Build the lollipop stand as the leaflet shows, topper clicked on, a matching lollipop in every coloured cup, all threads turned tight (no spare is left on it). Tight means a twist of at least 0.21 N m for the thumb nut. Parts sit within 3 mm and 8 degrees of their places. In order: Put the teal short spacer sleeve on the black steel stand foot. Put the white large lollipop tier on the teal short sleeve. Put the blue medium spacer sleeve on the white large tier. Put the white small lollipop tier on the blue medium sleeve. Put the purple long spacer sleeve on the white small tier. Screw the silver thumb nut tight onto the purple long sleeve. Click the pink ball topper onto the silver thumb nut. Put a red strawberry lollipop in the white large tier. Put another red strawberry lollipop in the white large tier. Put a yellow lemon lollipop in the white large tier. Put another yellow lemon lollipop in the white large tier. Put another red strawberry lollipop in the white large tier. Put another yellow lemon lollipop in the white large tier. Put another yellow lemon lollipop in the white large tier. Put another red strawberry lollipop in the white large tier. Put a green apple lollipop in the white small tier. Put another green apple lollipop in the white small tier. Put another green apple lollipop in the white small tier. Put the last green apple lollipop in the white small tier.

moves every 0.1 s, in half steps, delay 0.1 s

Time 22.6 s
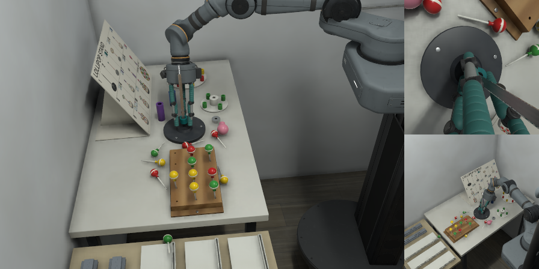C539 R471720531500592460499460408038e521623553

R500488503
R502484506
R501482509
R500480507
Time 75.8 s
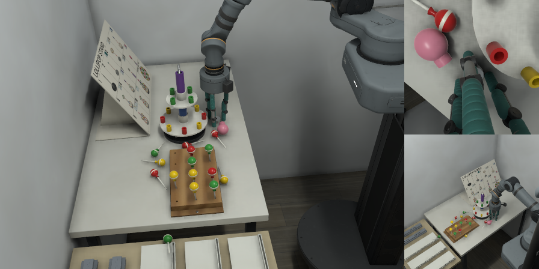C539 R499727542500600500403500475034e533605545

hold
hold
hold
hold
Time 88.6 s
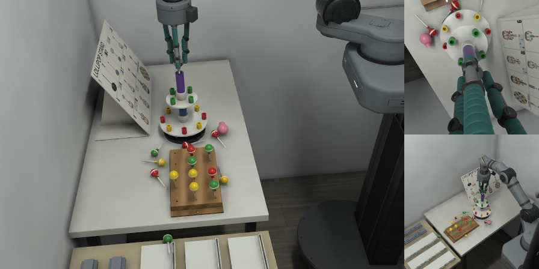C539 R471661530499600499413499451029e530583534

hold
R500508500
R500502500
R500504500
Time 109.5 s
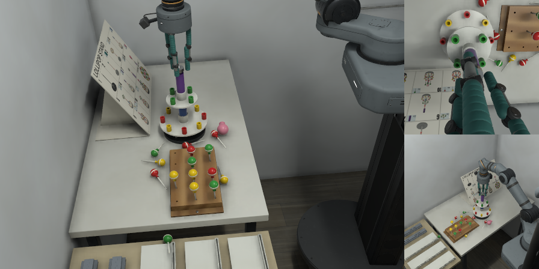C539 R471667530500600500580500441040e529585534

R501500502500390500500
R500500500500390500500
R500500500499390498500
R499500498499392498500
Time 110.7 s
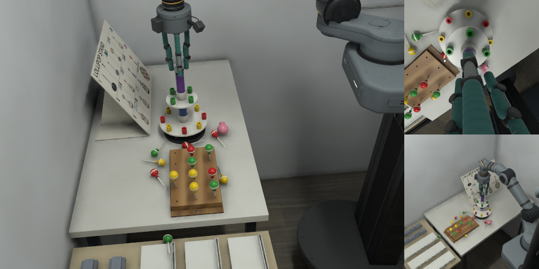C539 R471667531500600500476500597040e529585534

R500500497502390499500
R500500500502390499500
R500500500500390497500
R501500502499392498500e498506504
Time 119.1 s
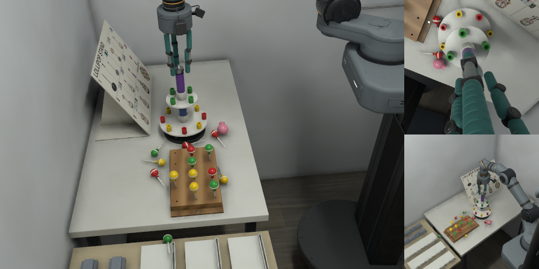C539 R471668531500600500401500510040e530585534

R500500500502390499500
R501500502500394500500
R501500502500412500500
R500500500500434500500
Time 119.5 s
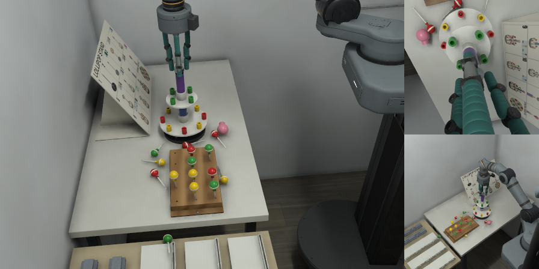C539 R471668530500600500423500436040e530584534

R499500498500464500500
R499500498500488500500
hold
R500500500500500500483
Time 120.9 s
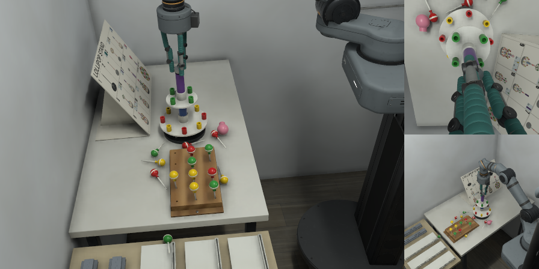C539 R471668530500600500437500422029e530585534

R501500502500578500500
R501500502500598500500
R501500502500608500500
R501500502500610500500
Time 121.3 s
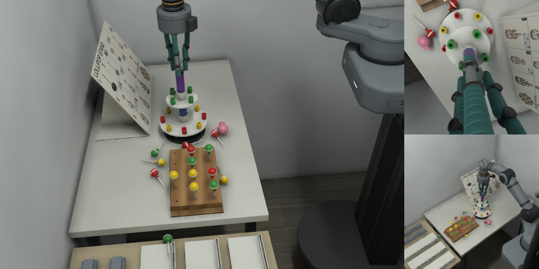C539 R471668530500600500404500473029e529585534

R501500502500610500500
R501500502501610502500e502504503
R501500502501610502500
R501500502498610501500
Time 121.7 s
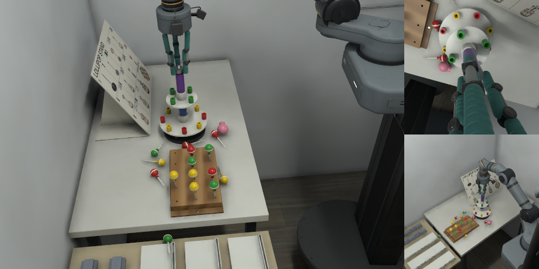C539 R471668530500600500410500543029e529585534

R501500502498610501500
R501500502500608500500
R501500502500610500500
R501500502501610502500
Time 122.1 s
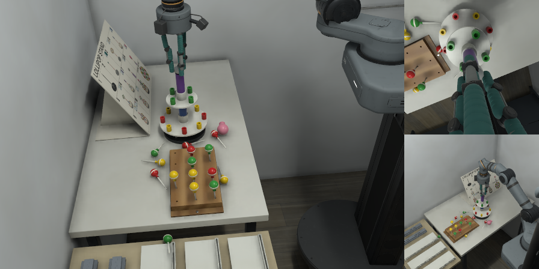C539 R471668530500600500469500595029e529585534

R501500502501610502500
R503500500501610502500
R503500500501610502500e504504502
R503500500500610500500
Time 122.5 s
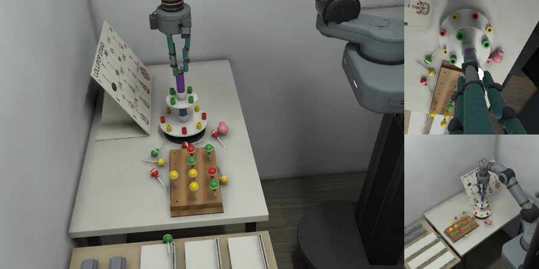C539 R471668530500600500549500587029e529585534

R503500500498610501500
R503500500500610503500
R503500500500610500500
R503500500500610500500
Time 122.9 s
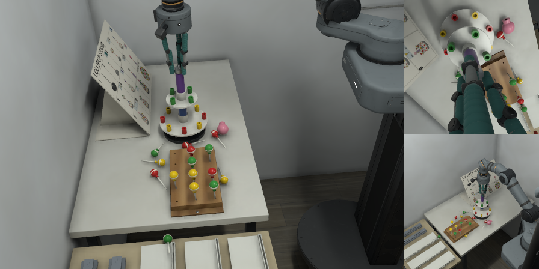C539 R471668530500600500597500524029e530585535

R503500500500610500500
R503500500500610500500
R503500500500610500500e501504502
R503500500500610500500
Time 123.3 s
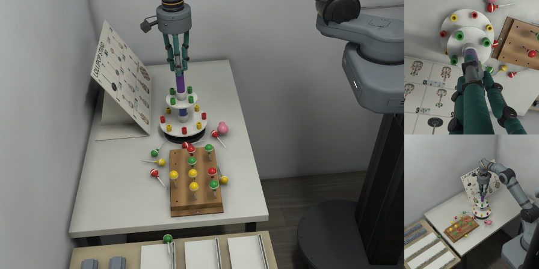C539 R471668530500600500584500446029e529585534

R502500499500612500500
R502500499501608502500
R502500499501588502500
R502500499500566500500
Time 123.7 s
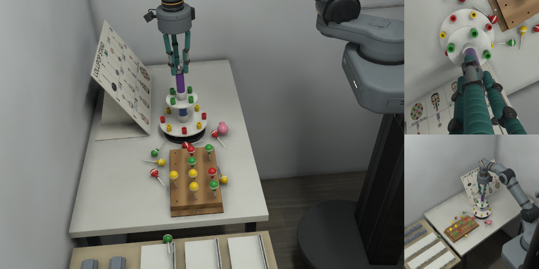C539 R471668530500600500519500402029e529585534

R500500500500538500500
hold
hold
hold
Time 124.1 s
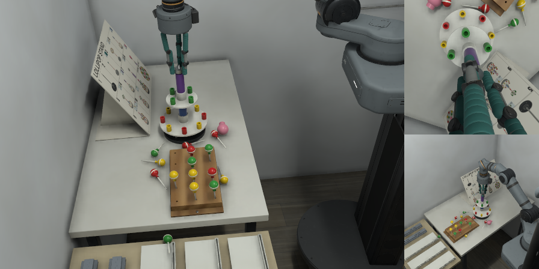C539 R471668530500600500487500401029e529585534

R500500500500500500510
hold
hold
hold
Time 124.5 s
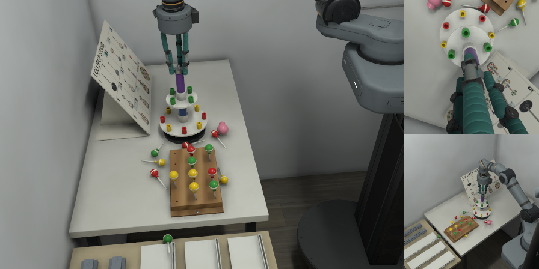C539 R471668530500600500487500401038e529585534

hold
hold
R500500500500486500500
R500500500500462500500
R500500500500434500500e503506505
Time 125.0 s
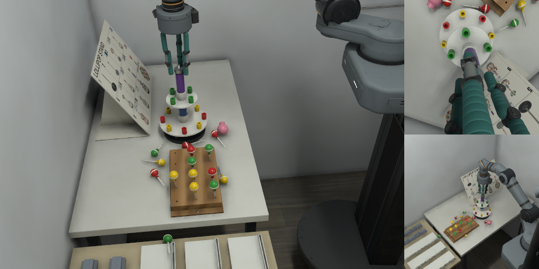C539 R471668530500600500491500400040e529585534

R500500500500410500500
R501500502499396498500
R500500500499390498500
R499500498500390500500
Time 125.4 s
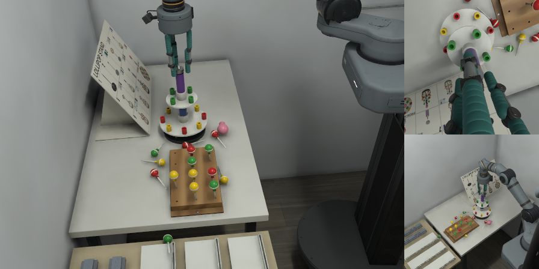C539 R471668531500600500550500413040e529585535

R500500500500390500500
R501500502500390500500
R500500500500390500500
R500500500502392499500
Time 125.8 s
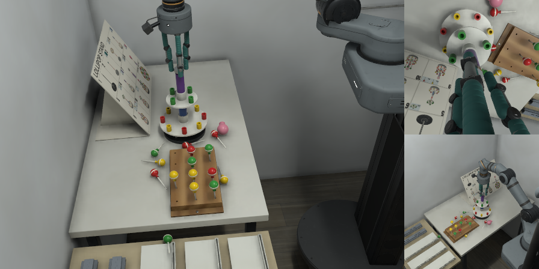C539 R471668530500600500597500478040e529585534

R500500500502392499500e498508501
R500500500499390498500
R501500502499390498500
R500500500500390500500
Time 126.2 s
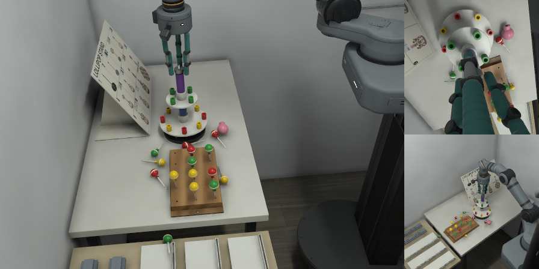C539 R471668530500600500583500556040e529585534

R499500498500390500500
R499500498502390499500
R500500500502392499500
R500500500499392498500
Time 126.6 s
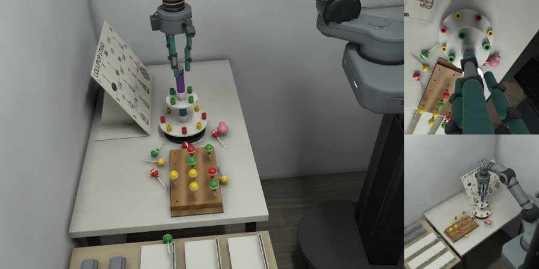C539 R471668530500600500516500599040e530585534

R501500502499390498500
R500500500502390499500e501508502
R500500500502390499500
R500500500499390498500
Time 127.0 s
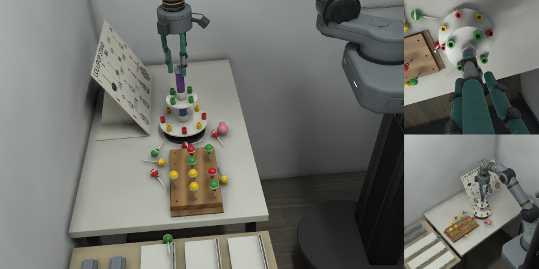C539 R471668530500600500439500580040e530585534

R500500500499390498500
R500500500500392500500
R500500500502390499500
R500500500502390499500
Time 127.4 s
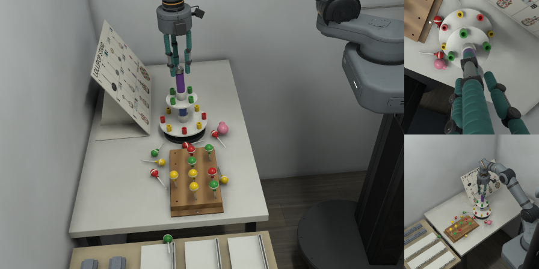C539 R471668530500600500401500510040e530585534

R500500500500392500500
R500500500500402500500
R500500500500420500500
R500500500500448500500
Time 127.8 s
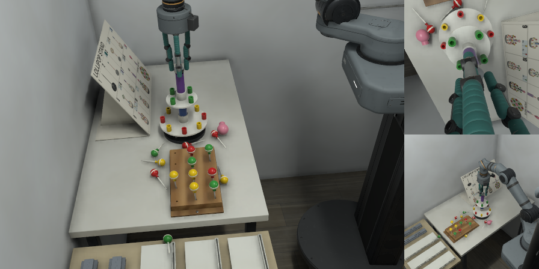C539 R471668530500600500422500437040e530584534

R500500500500478500500
R500500500
hold
R500500500500500500483
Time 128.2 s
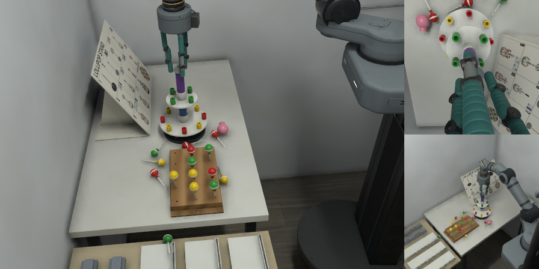C539 R471668530500600500439499420040e530584534

hold
hold
hold
hold
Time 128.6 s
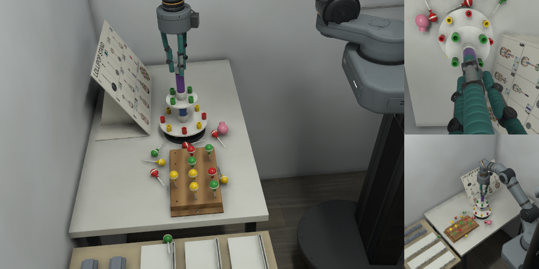C539 R471668530500600500440499420030e530584534

hold
R503500500502514499500e501508502
R503500500502538499500
R503500500500566500504
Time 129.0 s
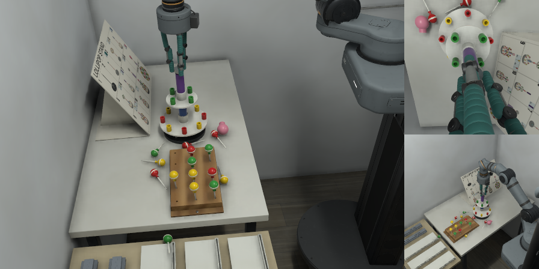C539 R471668530500600500434500425029e530585534

R503500500500590500500
R503500500500606500500
R502500499498610501500
R502500499498610501500
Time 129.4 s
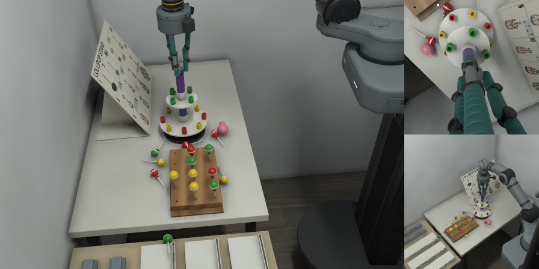C539 R471668530500600500401500483029e529585534

R502500499500610500500
R502500499500610500500e501504502
R500500500500610500500
R500500500498610501500
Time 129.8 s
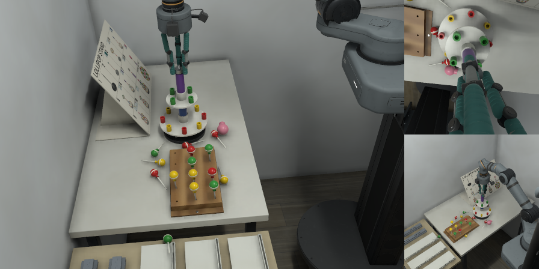C539 R471668530500600500420500560029e529585534

R500500500500610503500
R500500500500610503500
R500500500498610501500
R500500500498610501500
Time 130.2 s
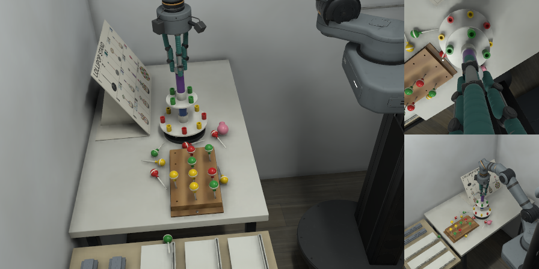C539 R471668530500600500489500599029e529585534

R500500500500610500500e504504502
R501500502500610500500
R501500502501610502500
R501500502501610502500
